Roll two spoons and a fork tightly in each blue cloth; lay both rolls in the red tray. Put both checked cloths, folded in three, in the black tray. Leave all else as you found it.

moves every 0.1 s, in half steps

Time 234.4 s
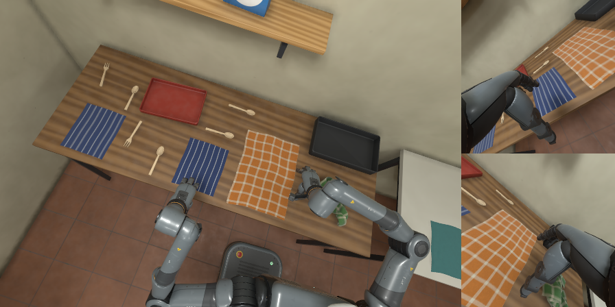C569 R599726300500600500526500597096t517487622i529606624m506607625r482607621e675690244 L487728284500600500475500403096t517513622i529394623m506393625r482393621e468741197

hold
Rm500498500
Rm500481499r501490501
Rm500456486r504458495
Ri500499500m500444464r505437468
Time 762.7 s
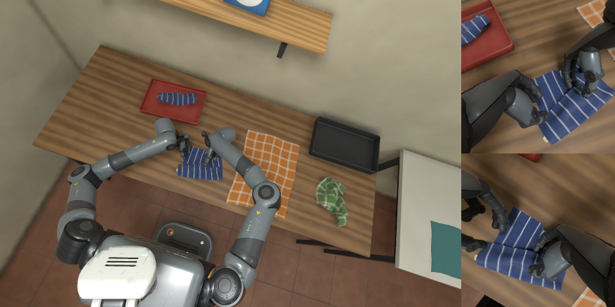C569 R503777336459559431514579559030t517523624i526570625m506570625r487540567e555690279 L476773344518577438478442421030t517476623i526430624m506430624r487460567e389728299

R496506486 L488496503514500496500e472494489
R498504485496500500500 L487494501517500497500
R498504485 L488494500518500496500
R496502486 L488496500517500494500
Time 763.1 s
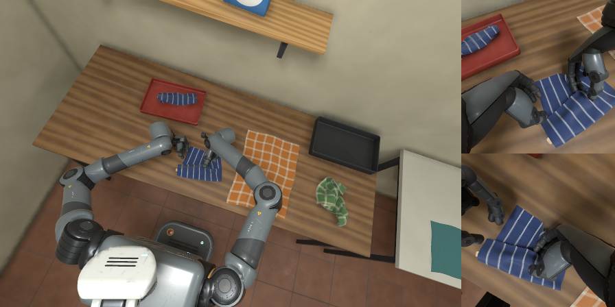C569 R502777333459558430514580558030t517523624i526570625m506570625r487540567e556690279 L474772345521583448477453415030t517476623i526430624m506430624r487460567e383727296

R497500488 L488494500517500494500
R497496488m500504500 L488494500518500496500
R498496489 L487496501518500496500
R499494491 L489496502517500494500
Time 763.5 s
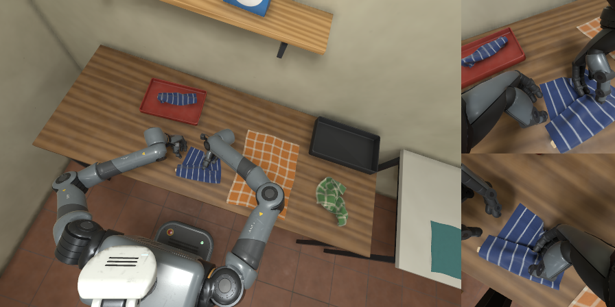C569 R502776331459558429514581558032t517523624i526570625m506573625r487540567e557689278 L471771346524588460475465410030t517476623i526430624m506430624r487460567e377728292

R499494494m500501500 L491496501514500496500
Rm500498500 L494498499510500496500
R499498498m500496500 L496498500506500499500
hold
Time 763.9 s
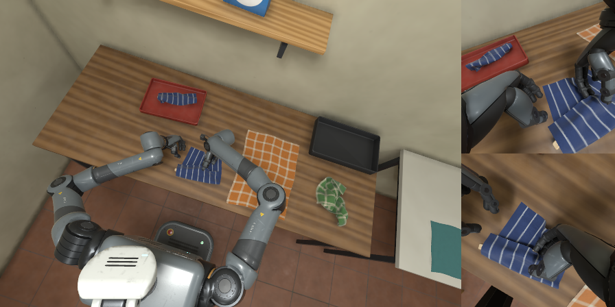C569 R501776330459557429514581557032t517523624i526570625m506572625r487540567e558688278 L470770346526591467474474407030t517476623i526430624m506430624r487460567e374728289

hold
hold
hold
R501500497506500499500
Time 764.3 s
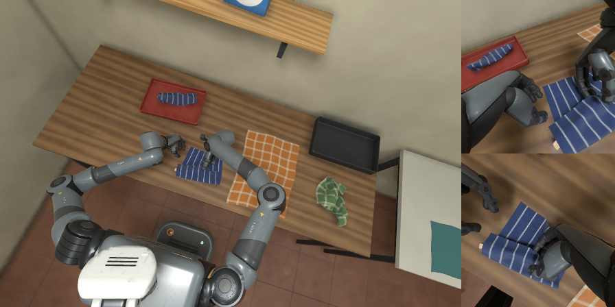C569 R501776330459557429514581557031t517523624i526570625m506570625r487540567e558688278 L470770346526591467474474407030t517476623i526430624m506430624r487460567e374728289

R501500497511500495500
R500500496519498493500
R497500495524496490500
R499500494527496490500
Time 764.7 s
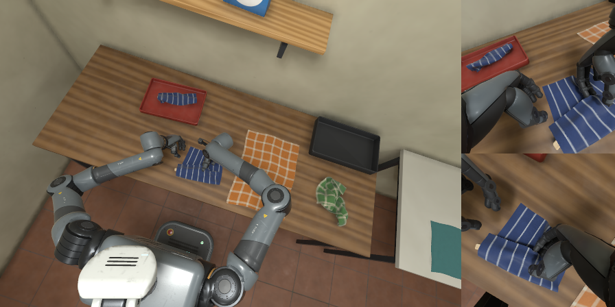C569 R501776330462566435516574566031t517523624i526570625m506570625r487540567e562684276 L470770346526591467474474407030t517476623i526430624m506430624r487460567e374728289

R499502494527496490500e516466488
R497504492527498490500
R497502495527498490500
R496502493527498490500
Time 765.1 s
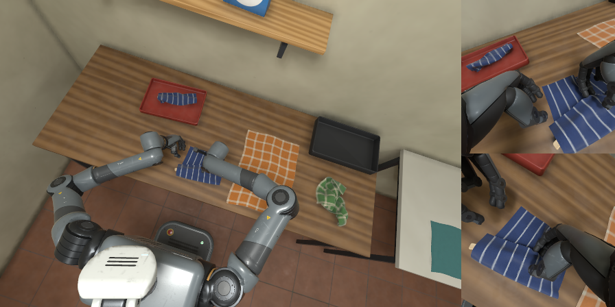C569 R501777329470582451520555581031t517523624i526570625m506570625r487540567e564678274 L470770346526591467474474407030t517476623i526430624m506430624r487460567e374728289

R497502492527498490500
R497502492526498489500
R499502494526498489500
R499504494527498490500
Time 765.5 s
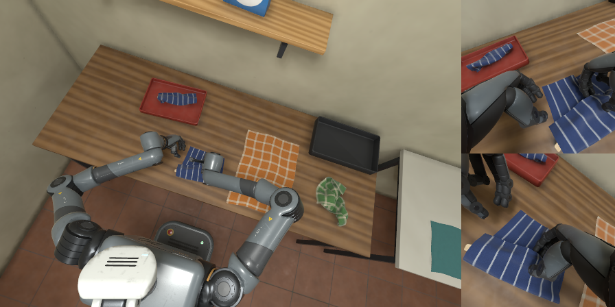C569 R501778328477591466522539589031t517523624i526570625m506570625r487540567e567676272 L470770346526591467474474407030t517476623i526430624m506430624r487460567e374728289

R497504492527498490500e512508493
R497502495523498491500e507510496 Le499500498
R497502495519498493500
R498504497515500493500
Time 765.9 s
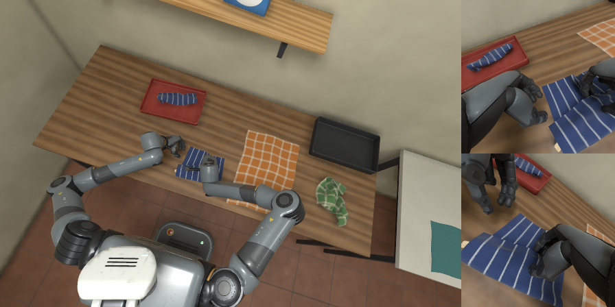C569 R500779327485598484523519595031t517523624i526570625m506570625r487540567e569679270 L470771346526591467474474407030t517476623i526430624m506430624r487460567e374728289

R500500500511500495500
hold
hold
hold
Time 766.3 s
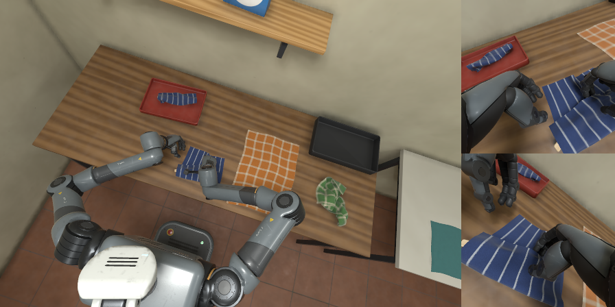C569 R500779327487599489523514596031t517523624i526570625m506570625r487540567e569681270 L470770346526591467474474407030t517476623i526430624m506430624r487460567e374728289

R501500502t500506500i499495500m500495500
R500498504
R500498504i499494500m500495500
R500498504t500505500i499494500m500495500
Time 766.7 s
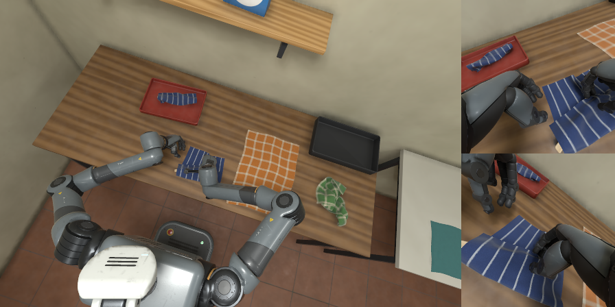C569 R501779328487598489523514596020t517529624i525565625m506565625r487540567e569681270 L470770346526591467474474407030t517476623i526430624m506430624r487460567e374728289

R502500503t500505500i499494500m500495500
R500500504t500505500i499494500m500494500
R500500504t500505500i499494500m500494500
R501498506t500505500i499494500m500494500
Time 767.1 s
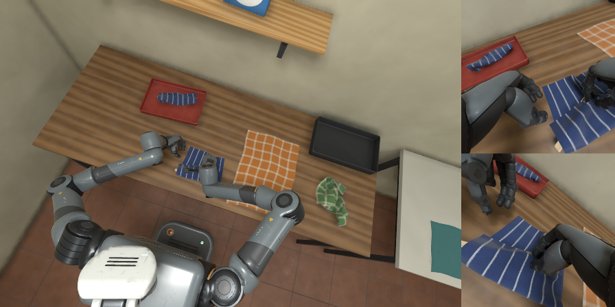C569 R501779329487598489523514596008t517534624i524558625m506559625r487540567e569681270 L470770346526591467474474407030t517476623i526430624m506430624r487460567e374728289

Rt500505500i499493500m500494500
R502498503t500506500i499493500m500494500
Rt500506500i499493499m500494500
Rt500507499m500494499
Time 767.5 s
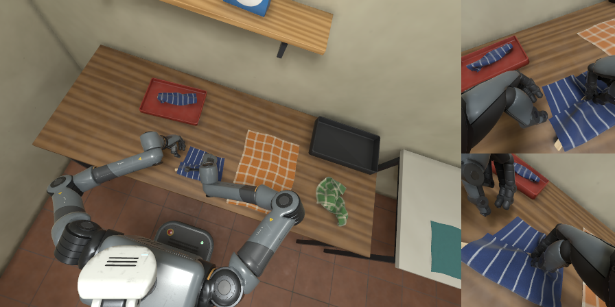C569 R501778330487598489523514596000t516538625i524552625m506552625r487540567e569680270 L470770346526591467474474407030t517476623i526430624m506430624r487460567e374728289

Ri500496499m500498499
R500500500t501509497i499494498m500497498r500500499
Rt501513496i499492497m500495497r500500497
hold
Rr500500497
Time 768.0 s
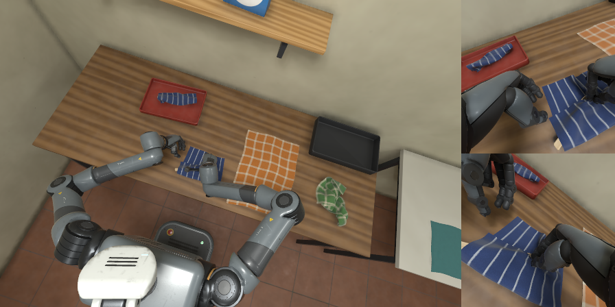C569 R501778330487598489523514596000t516538625i524551625m506551625r487540564e569680270 L470770346526591467474474407030t517476623i526430624m506430624r487460567e374728289

Rr500500497
Rr500500497
Rr500500497
Rr500500497
